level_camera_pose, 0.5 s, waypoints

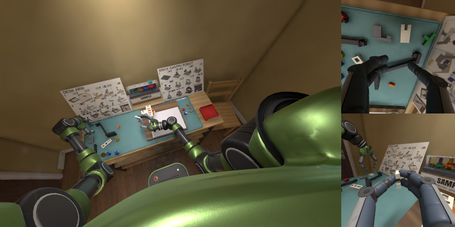R -220 728 376, -89 -4 45, 45 -9 89, 2, tips 0 -10 145, 12 9 147, -12 9 147. L -592 795 325, 5 100 6, -36 -4 93, 42, tips 0 30 146, 12 -29 147, -12 -29 147. Base. Camera 891, 0 87 50, 100 0 0
R445682344411496545545491589002t500500500i500500500m500500500 L352699331505600506464496593042t500500500i500500500m500500500 B500500500

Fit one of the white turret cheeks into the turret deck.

R447680352401485506516416552000t500515493i500488494m500487494 L338709330500600498458502591042m500499500
